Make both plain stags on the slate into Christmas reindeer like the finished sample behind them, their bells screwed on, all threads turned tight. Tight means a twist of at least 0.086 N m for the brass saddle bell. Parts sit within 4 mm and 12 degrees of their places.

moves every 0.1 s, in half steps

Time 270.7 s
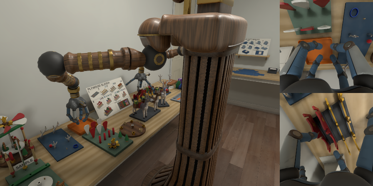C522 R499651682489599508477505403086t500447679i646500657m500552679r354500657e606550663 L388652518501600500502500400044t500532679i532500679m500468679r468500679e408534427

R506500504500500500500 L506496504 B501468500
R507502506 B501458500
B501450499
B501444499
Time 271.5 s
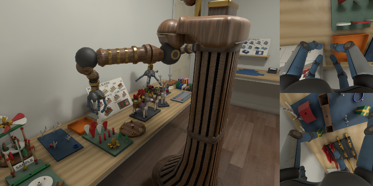C522 R527651718489599508477505403086t500447679i646500657m500552679r354500657e633550698 L416652555501600500502500400044t500532679i532500679m500468679r468500679e435534463

B501444499
R501498497 B501450499
B501458500
B501467500
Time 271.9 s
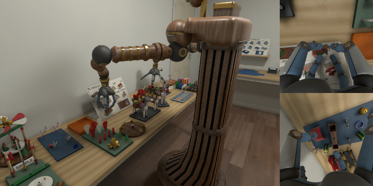C522 R540651735489599508476505403086t500447679i646500657m500552679r354500657e648550716 L429651572500600499502499400044t500532679i532500679m500468679r468500679e449534481

B501477500
B501488500
hold
hold
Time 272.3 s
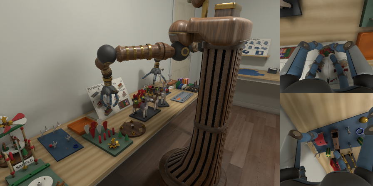C522 R545651741489599508477505403086t500447679i646500657m500552679r354500657e651550721 L433652579500600499502499400044t500532679i532500679m500468679r468500679e453534487

hold
hold
hold
hold
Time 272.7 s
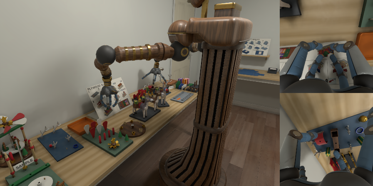C522 R545651741489599508477505403086t500447679i646500657m500552679r354500657e651550721 L433652578501600500502500400044t500532679i532500679m500468679r468500679e452534486

hold
hold
hold
R489502505
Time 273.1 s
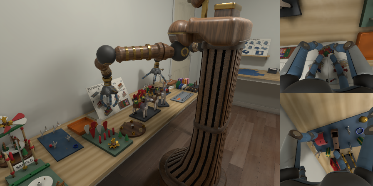C522 R545651741489599508477505403086t500447679i646500657m500552679r354500657e651550721 L433652578501600500502500400044t500532679i532500679m500468679r468500679e453534487

R475508513
R464514516
R463516519503500501500
R471516513
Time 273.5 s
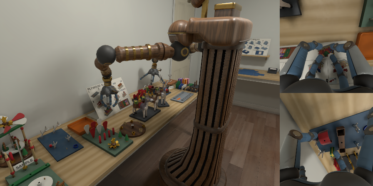C522 R537654745489599508477505403086t500447679i646500657m500552679r354500657e644553721 L433652578501600500502500400044t500532679i532500679m500468679r468500679e453534487

R484516507
R495510502
R500504500
hold
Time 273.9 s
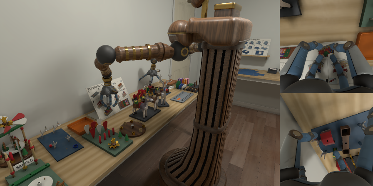C522 R535657746489599509477506403086t500447679i646500657m500552679r354500657e641555721 L433652578501600500502500400044t500532679i532500679m500468679r468500679e453534486

hold
hold
R502516499500498500500 Lt500495500i495500500m500505500r505500500
R502534499500496500500e481518497 Lt500495498i495500498m500505498r506500498
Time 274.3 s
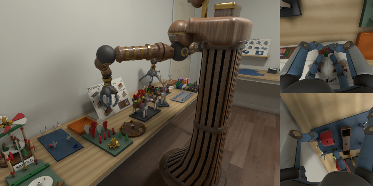C522 R535658746489599509477506403086t500447679i646500657m500552679r354500657e641556721 L433652578501600500502500400042t500531680i531500679m500469679r469500679e453534487

R502544499e485522496 Lt500497500i498500500m500502500r503500500
R502544499e482528495 Lt500498499i499500499m500502499r502500499
R501538497e484528494 Lt500496498i495500498m500505498r505500497
R502524499e489516496 Lt500499500i501500500m499500500r501500500
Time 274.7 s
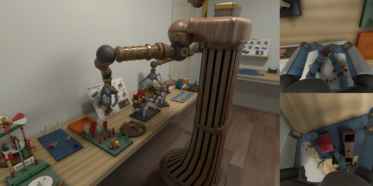C522 R535668746489599508478506403086t500447679i646500657m500552679r354500657e638561720 L433652578501600500502500400033t500526678i527500678m500473678r474500678e453534486

R502512499 Lt500498499i497500499m500503499r504500499
Lt500496499i494500498m500506498r507500498
Lt500501501i501500501m500499501r499500501
Lt500501501i501500501m500499501r499500501
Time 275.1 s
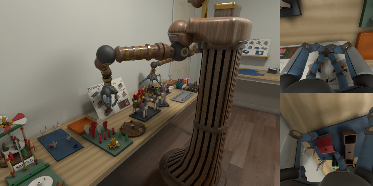C522 R535670746489599509478506403086t500447679i646500657m500552679r354500657e638561720 L433652578501600500502500400028t500524678i524500677m500476677r478500677e453534486

Lt500504501i504500502m500496502r495500502
Lr497500501
Rt500503500m500497500 Li501500501
Rt500505500m500495500
Rt500505500
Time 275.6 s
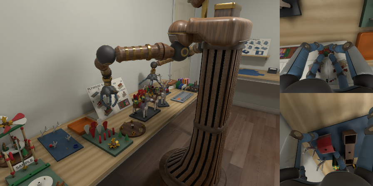C522 R535670746489599509478506403081t500449679i646500657m500550679r354500657e638561720 L433652578501600500502500400033t500527678i527500679m500474678r474500679e453534486

Rt500505500m500495500
Rt500505500m500495500
Rt500505500m500495500
Rt500505500m500495500
Rt500502499i498500502m500496499r502500501
